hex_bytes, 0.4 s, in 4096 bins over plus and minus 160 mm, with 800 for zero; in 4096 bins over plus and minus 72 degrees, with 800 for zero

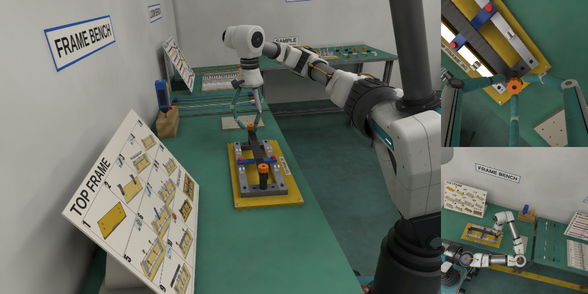R 77 424 963, 0 100 0, -36 0 93, 38, tips 0 -26 200, 22 13 200, -22 13 199. Base. Camera 510, -3 46 89, 100 7 0

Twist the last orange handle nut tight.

7FD8007F97F87FF2E8C75800800800800800800800800800800800800
